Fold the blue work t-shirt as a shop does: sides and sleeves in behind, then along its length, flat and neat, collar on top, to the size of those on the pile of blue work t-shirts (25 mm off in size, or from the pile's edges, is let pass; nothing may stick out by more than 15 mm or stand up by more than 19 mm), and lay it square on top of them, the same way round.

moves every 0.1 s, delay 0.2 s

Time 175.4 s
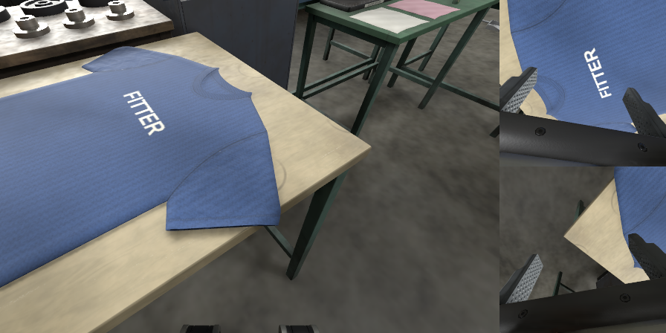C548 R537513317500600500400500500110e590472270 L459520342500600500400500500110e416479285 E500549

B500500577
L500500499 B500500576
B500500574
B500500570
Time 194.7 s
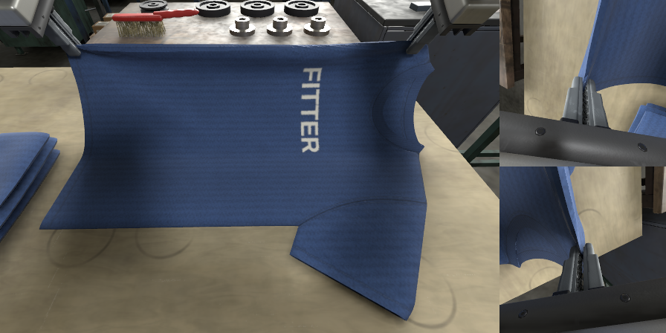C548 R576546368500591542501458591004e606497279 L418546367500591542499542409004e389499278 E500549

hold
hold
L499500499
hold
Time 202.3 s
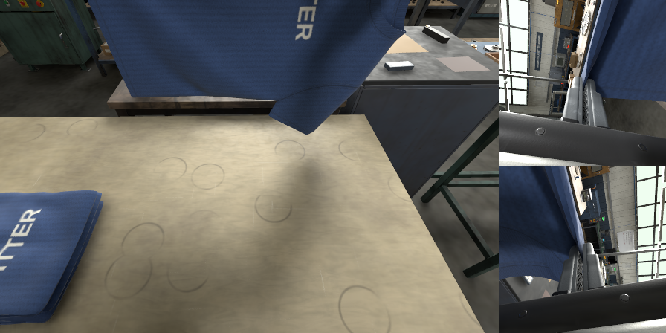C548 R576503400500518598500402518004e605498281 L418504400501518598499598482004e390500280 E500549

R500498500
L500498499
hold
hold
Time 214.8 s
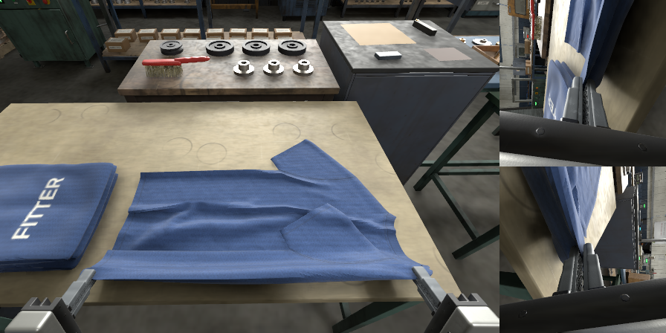C548 R580621289501537593500407537004e578565175 L423620289501537593500593463004e421565175 E500549

R500517486 L500518485497500500500
R500514489498500500500 L500513489
R500511492 L499510492
R500507494 L499508494499500500500
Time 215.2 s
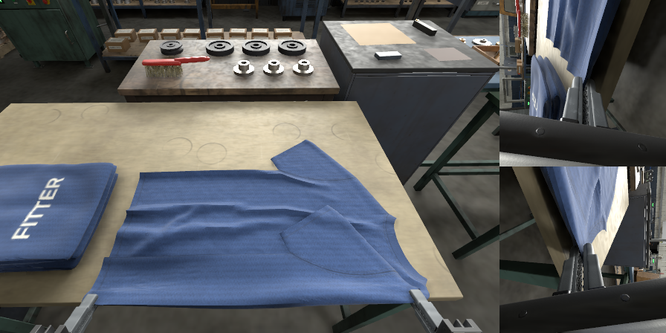C548 R580629282501541591500409541004e581563175 L423629281501541591500591459004e417561175 E500549

L500504497
R501501499499500500500
hold
R500500500
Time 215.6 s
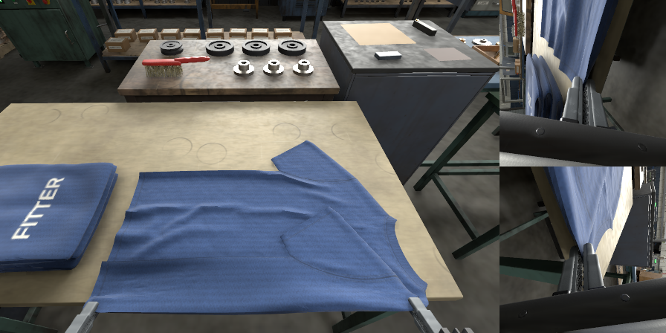C548 R580632280501542591500409542004e582562175 L423632279501542591500591458004e416561175 E500549

hold
R500500500500500500510 L500500500499500500510
R500500500500500500507 L500499500499500500508
R500500500499500500515 L500499501500499500508
R500500499
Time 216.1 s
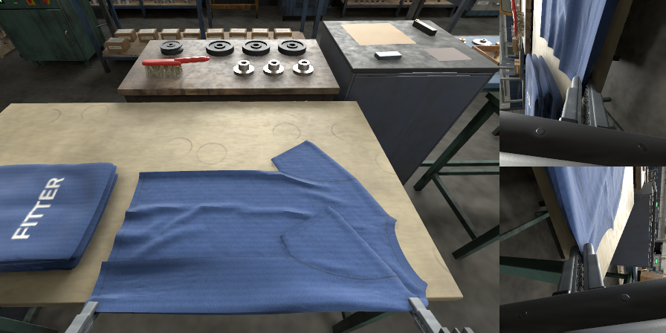C548 R580632280501542591500409542007e582562175 L423632279501542591500591458014e416561175 E500549

R500500498499500500512 L501499501501499500503
R501500496499502500500 L499499499500497500500
R503500494499504499503 L497500498498494501500
R504499492500507497500 L495500496496492502500
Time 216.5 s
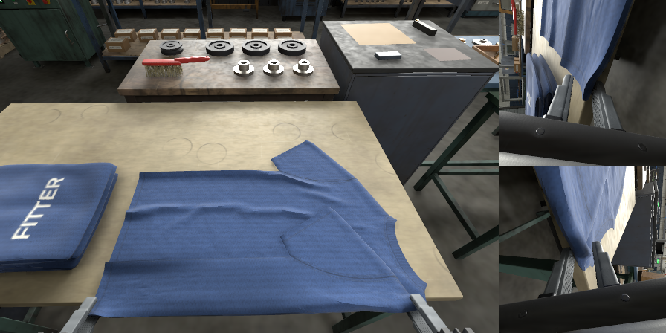C548 R580632279501544590500410544025e582562175 L423632279500542591500591458025e417561175 E500549

R506499490500510496503 L492500494495490503505
R507499489496511496500 L490501494494492503500
R507498489492510496500 L490499496493496502503
R507498491488505498500 L491495499492500501500
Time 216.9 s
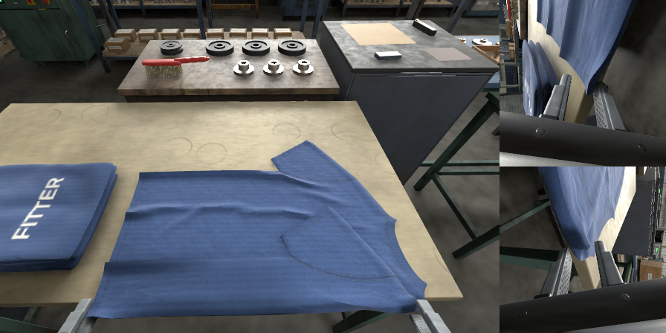C548 R582632276512544589502410544031e571562171 L420632277488546588503589454030e432563171 E500549

R506498494485500502505e470504502 L492492501491504499500
R505495497486496504500e482506504 L495490502490506498500
R503492500489494505500e494506504 L496489500490506496505e502503501
R503488501491494504500e499507504 L498488498490504496500e506504502
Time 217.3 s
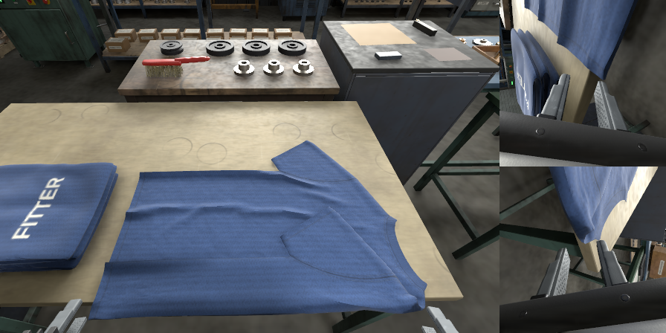C548 R585631272520558579504419559036e552563170 L416630277487556582502582443033e441564171 E500549

R504484501492495504504e500507504 L499488496490504496500e505504502
R503482502493496503500e501508505 L497486498492503496500e503506504
R502482502494496502500e501509506 L496484502495502497504e500509505
R502483503494497502500e502512507 L496483505496503497500e497512507
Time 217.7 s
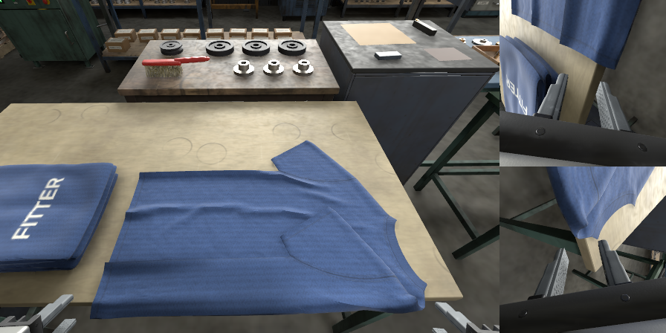C548 R586626272509570571503429570040e551566171 L415625276496569572502573431038e442565172 E500549

R502484504494497502500e503514509 L496482507496504497500e494515510
R501485506495497503500e506517512 L499487507495504496500e492517513
R500488508496496504503e511519514 L503493505492504495500e489519514
R499489512495495505500e524520516 L507499504489504495500e480519517
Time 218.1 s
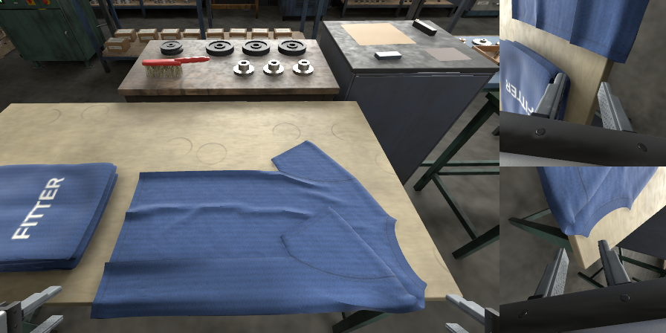C548 R587618273503577564501436577040e552571175 L413617277503574567502567426042e441570175 E500549

R499489516493496506500 L509501507487504494500e470518520
R498489520491497505500 L508498513487504495500e461520528
R498490522489498503500e553515531 L505492519488503497500e452518535
R497491523489499499500e552512537 L502486524490501500500e451515541
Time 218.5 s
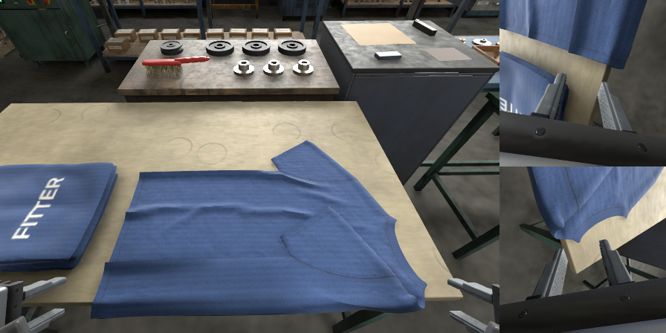C548 R587613279493582557501443582043e562580182 L416615280513583555502555416042e432579182 E500549

R497492524489501495500 L499482527493499502500
R496493524491503494500 L500483525495499503500
R496495523493503495500e531505541 L502487522495499504500
R496498523495502497500e532497537 L505494518494500504500e474500536
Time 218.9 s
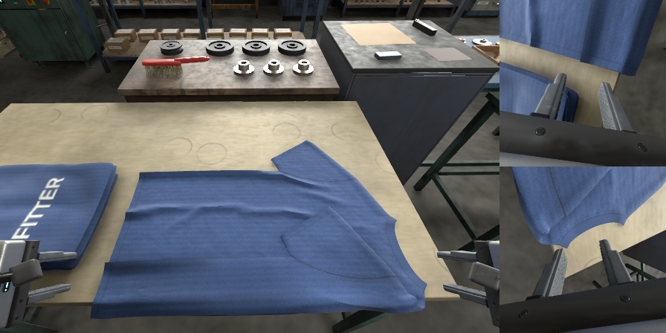C548 R586608289493590543500457590043e584586198 L417610290515590542501542409042e413586200 E500549

R495500523495501498500e531493536 L507500515493500504500e471493532
R494500523495500500500e528491537 L508502515494501505500e471489532
R493500524496500500500e524490537 L508500518496501505500e474488533
R491500524496500500500e520489538 L508498521498502504500e475485536
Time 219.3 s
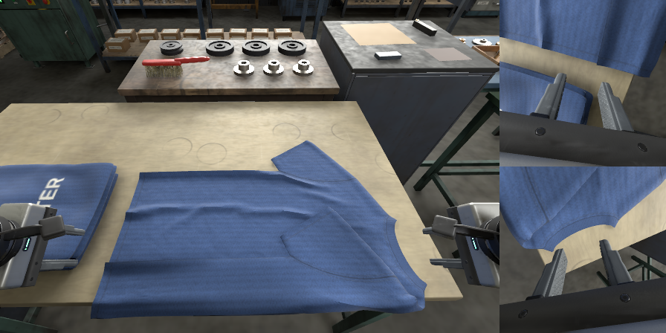C548 R584607299500594534501466594043e598586216 L419607298508594533499533406042e400586216 E500549

R490500524496500501500e517489538 L508496524499502503500e476482537
R489500525496500501500e514488539 L504497523498501502500e481483535
R488501526496500500500e510487539 L499499519496499501500e488486529
R486502526496499500500e506488539 L497503515495498500500e495493523
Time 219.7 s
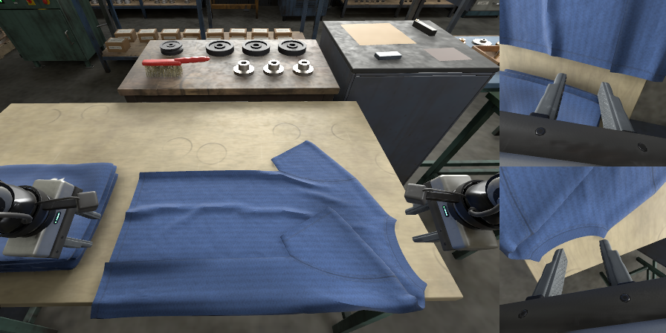C548 R581607310500596528501472596043e607581233 L422606307502596529495529404042e389579233 E500549

R485502526496499501500e501489538 L496506513495497499500e498495519
R484502527496500501500e497491538 L499507513495498499500e498494518
R484502528496500500500e490496537 L503507514495500499500e502498520
R482504529496500500500e483501536 L503506515495501499500
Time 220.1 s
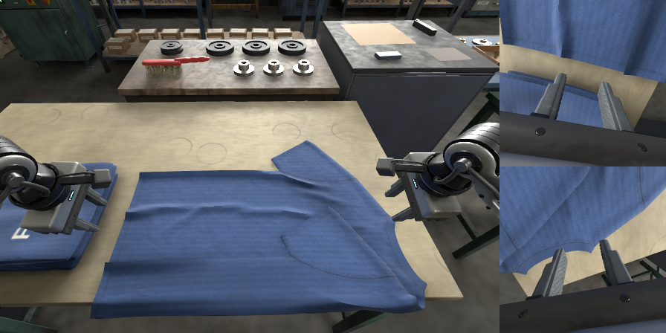C548 R575608321500598521500479598043e610576250 L421607315501598522498522402042e386575244 E500549

R481504529496500501500e482498535 L502504517496501500500
R480505529496500501500e480497534 L500504517496500501500e506500521
R480506530496500500500 L497506516496498501500e502494520
R479507531496500500500e476494534 L496507516496498501500e503496518
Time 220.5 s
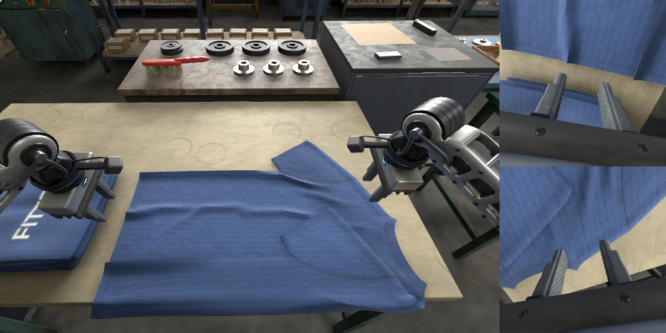C548 R567610334500599514501486599043e604575267 L422610322501599514497514401042e388575253 E500549

R478507531496500500500e476490533 L495508516495498501500
R478508532496500500500 L498508517495499500500
R477509532496500500500 L501508519496500500500
R476510533496500500500 L504510519496500500500
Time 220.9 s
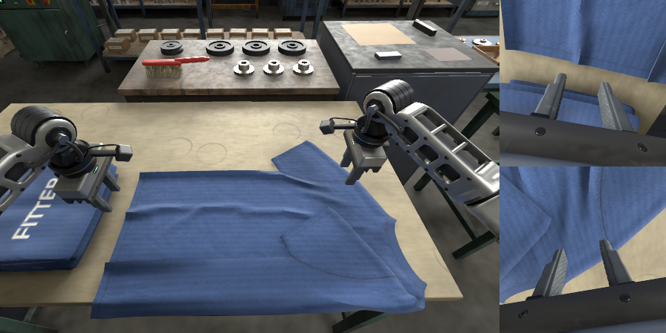C548 R558613347500600507501493600043e593572282 L421613329499600507500507400042e390574262 E500549

R476511532497500500500 L507511518497501499500
R485508520498500500500 L506507512498501499500
R495503506
hold
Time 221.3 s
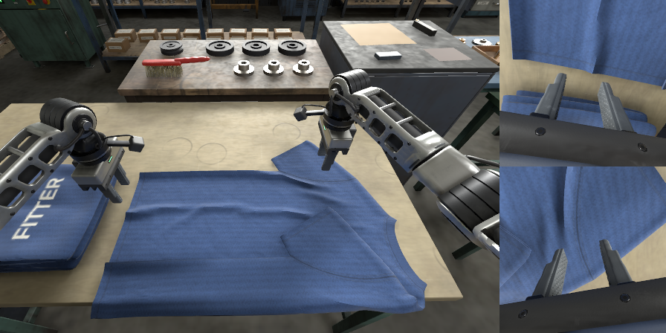C548 R548617362500600500501500600043e576567296 L422617337500600501499501400042e396575270 E500549

L500500499
hold
hold
hold
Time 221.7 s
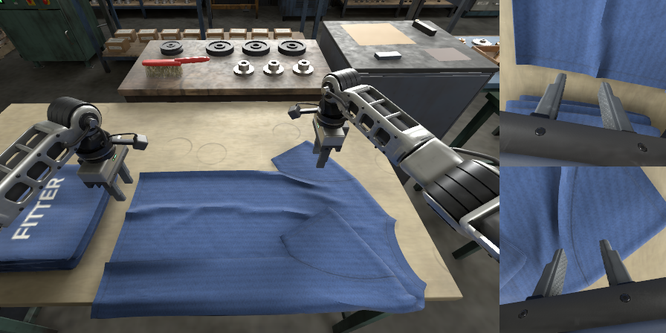C548 R546618363500600500501500600043e574566297 L423618338500600500499500400042e397575272 E500549

R500501501
hold
R500500500
hold
hold
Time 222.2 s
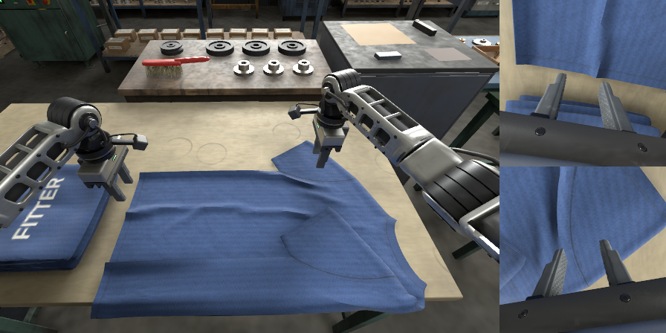C548 R546618364500600500501500600043e574566297 L423618338500600500499500400042e397575272 E500549

B504500500
B515500500
B531500500
B543500500
B548500501
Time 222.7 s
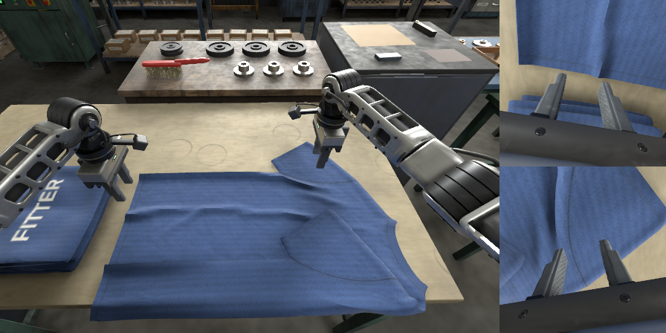C548 R546618364500600500501500600043e574566298 L423618338500600500499500400042e397575272 E500549

B544500501
B532500500
B515500500
hold
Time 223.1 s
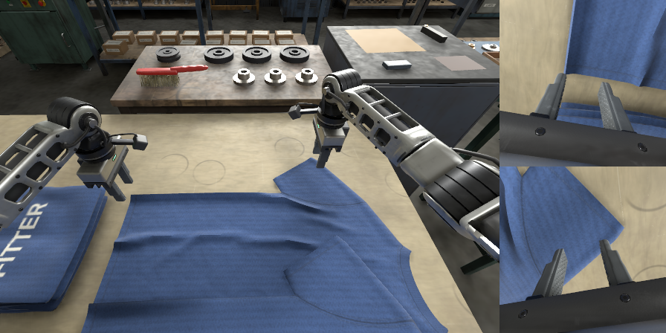C548 R547618363500600500501500600043e574566297 L423618338500600500499500400042e397575271 E500549

hold
hold
hold
hold
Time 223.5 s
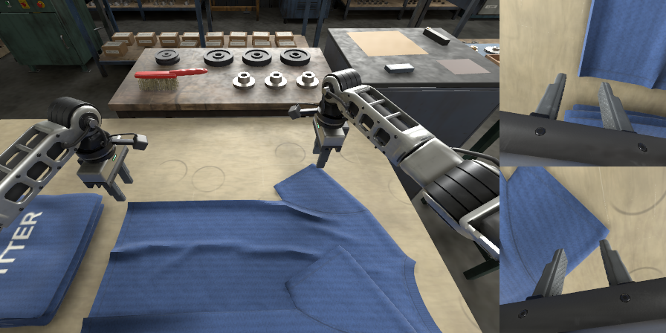C548 R546618364500600500501500600043e574566297 L423618338500600500499500400042e397575272 E500549

hold
R501503502 L501504500
R501507505 L502508500
R501510506 L502510499
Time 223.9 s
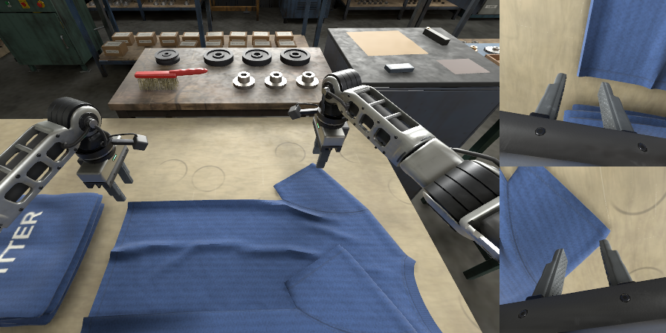C548 R546618364500600500501500600043e574566297 L423618338500600500499500400042e397575272 E500549

R502512507 L503512499
R502513507 L503514499
R502513506 L503514499
R502514505 L502515499
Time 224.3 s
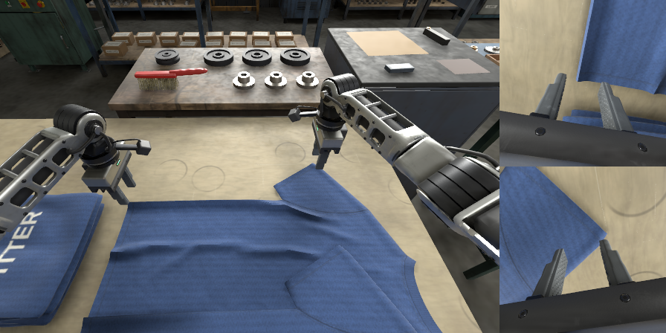C548 R547622366500600500501500600043e571565298 L424622338500600500499500400042e398576271 E500549

R501514504 L501515500
R500514502 L500514500
R500513500 L500513500
R500512499 L500511500
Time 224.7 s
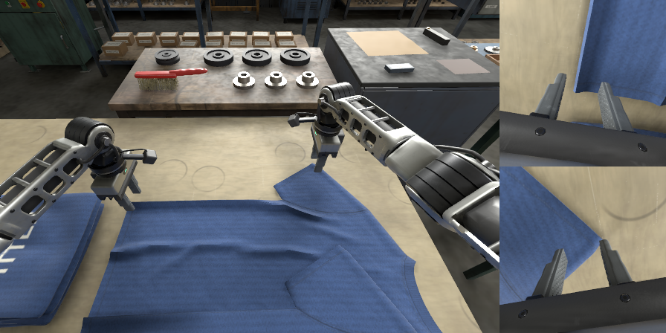C548 R548629368500600500501500600043e567565300 L425629337500600500499500400042e399578270 E500549

R500511500 L500510500
R500509500 L500508500
R500506500 L500506500
R500503500500500501497 L500504500
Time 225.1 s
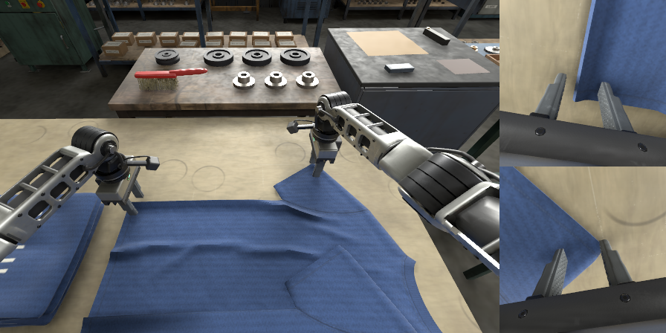C548 R548634368500600500501500600043e565565300 L425634337500600500499500400042e400579270 E500549

hold
R500503500500500500500
hold
hold
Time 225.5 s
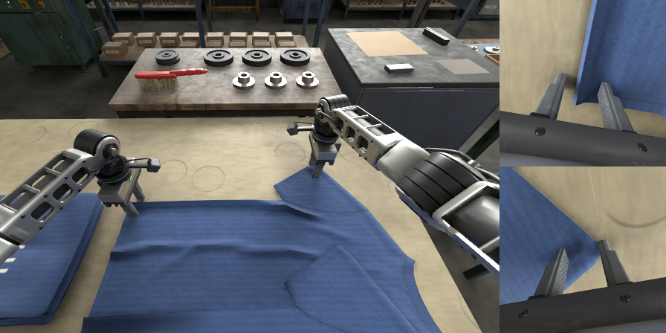C548 R548635369499600500501500600040e564565300 L425635338500600500499500400042e400579270 E500549

hold
R500502500500500500497 L500502500500500500495
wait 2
L500502501
R500502500500500500494 L500502501501500500494
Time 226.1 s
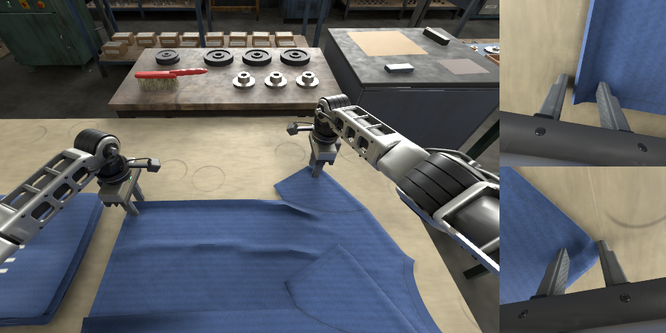C548 R548635369500600500501500600037e565565300 L425635338500600500499500400037e400579270 E500549

hold
hold
hold
R500502501499500500494 L500502501500500500495
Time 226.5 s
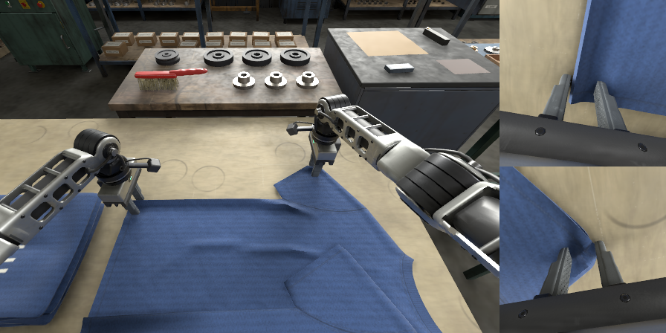C548 R548635369500600501501499600031e565565300 L425635338500600500499500400031e400579270 E500549

hold
hold
R501502500
R501502500500500500495 L500502501500500500493
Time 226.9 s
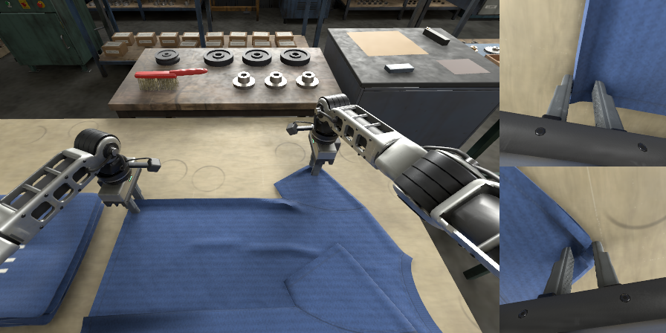C548 R548635369500600500501500600025e564564300 L425635338500600500499500400027e400579270 E500549

hold
hold
hold
R501502500500501500494 L500502500500500500495
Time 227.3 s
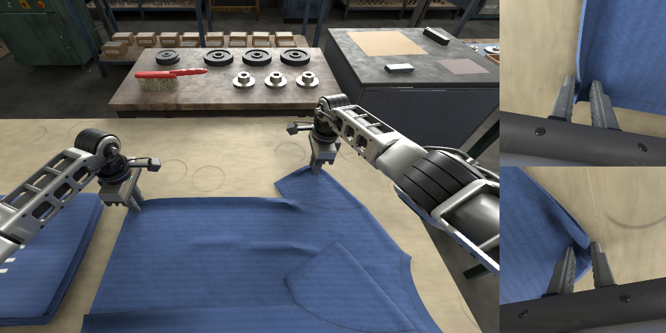C548 R548635369500600500500500600020e564565300 L425635338500600500499500400020e400579270 E500549

R501502501 L500502501
hold
hold
hold
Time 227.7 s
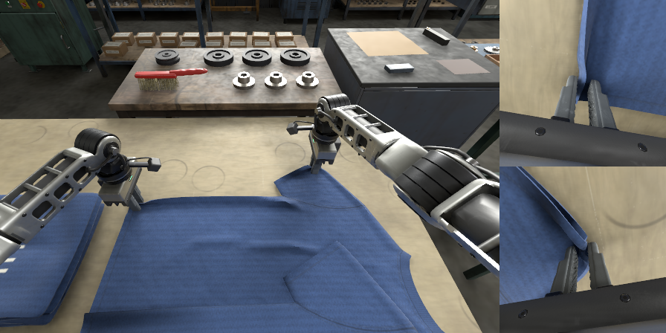C548 R548635369500600500501500600015e564564301 L425635338500600500499500400016e401579270 E500549

R500502500500500500495 L500502500500500500494
L500502501
hold
hold
R501502501500500499497 L499502500500500500497
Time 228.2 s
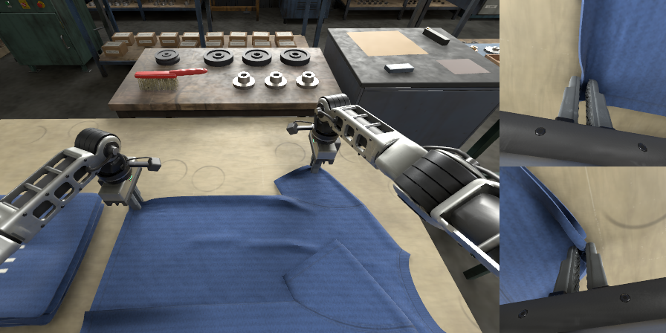C548 R548635369499600500501500600010e564564301 L425635338500600500499500400010e401579270 E500549

hold
R500502500500500500503 L499503501500500501503
R500502500500500500495 L500503501500500501495
hold
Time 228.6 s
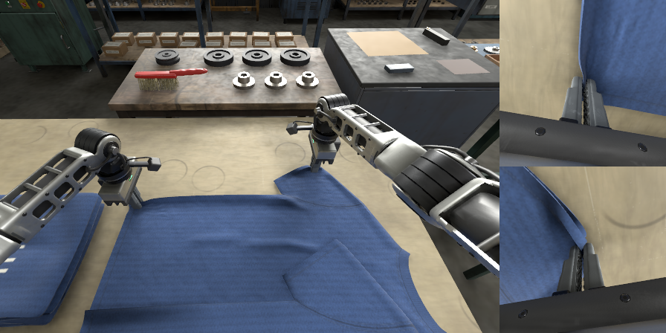C548 R548635369500600500501500600005e563564301 L425635339500600500499500400005e401579270 E500549

R500502501
hold
hold
hold
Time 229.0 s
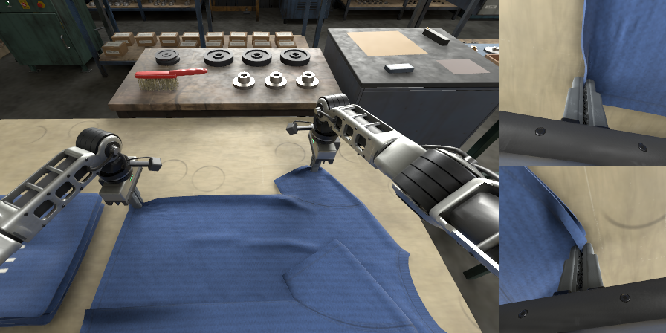C548 R548635370500600500501500600003e563564301 L425635339500600500499500400003e401579271 E500549

R500500501 L499500501
R500498501501500500500 L499498501
R501495502502500500500 L500495502501500500500
R501493502502500500500 L500493502e501501499
R500495503503500500500 L499494503501500500500
R499497504504500500500 L500497505501500500500
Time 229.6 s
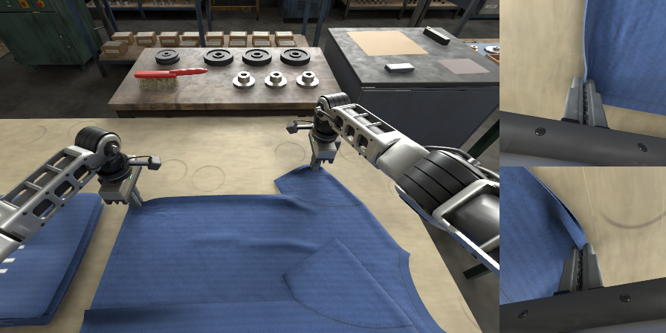C548 R548634370500600502501498600003e565565300 L425634339500600501499501400003e401579271 E500549

R500498506504500500500 L500498507501500500500
R501498507504500500500 L500498508502500500500
R500498509505500500500 L500499509
R500499509505500500500 L500499511501500500500
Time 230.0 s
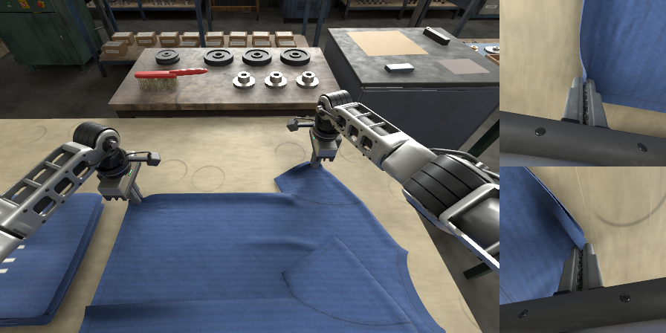C548 R548632371500600507501493600003e567565299 L425632341500600502499502400003e401579272 E500549

R500499510505500500500 L500499512501500500500
R500499510504500500500 L500499511
R500500509503500500500 L499500509501500500500
R500501507503500500500 L499500508
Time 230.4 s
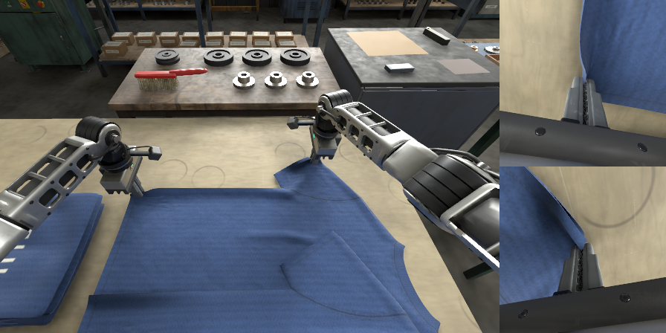C548 R548632375500599514501486599003e567565299 L425632346500600504499504400003e403578274 E500549

L500500505501500500500
hold
hold
R500500500
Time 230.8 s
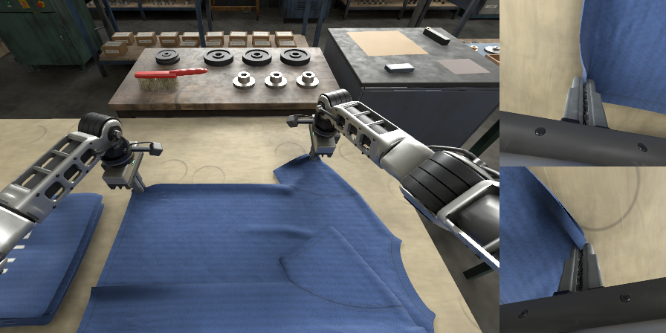C548 R548632378500598518501482598003e566565300 L425631349500600505499505400003e404577277 E500549

hold
hold
L500501499
R500499499
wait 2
R500501500
